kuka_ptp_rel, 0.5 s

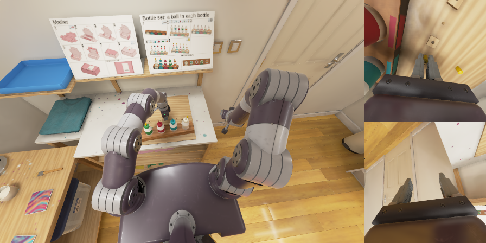R joints 23 1 46 119 1 -30 -1, 428 -350 195, 64 -29 -71, 41 91 0, 68. L joints -16 57 27 52 0 43 -60, 553 51 43, 1 -1 -100, 97 25 0, 13. Torso joints 795. Base. Camera 13 -10 807, 54 -7 -84, -13 -99 0

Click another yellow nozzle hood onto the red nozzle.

L: PTP_REL {A1 0.60, A2 -23.06, A3 4.00, A4 16.59, A5 0.02, A6 2.36, A7 -0.08}
L: GRIP(7.5)
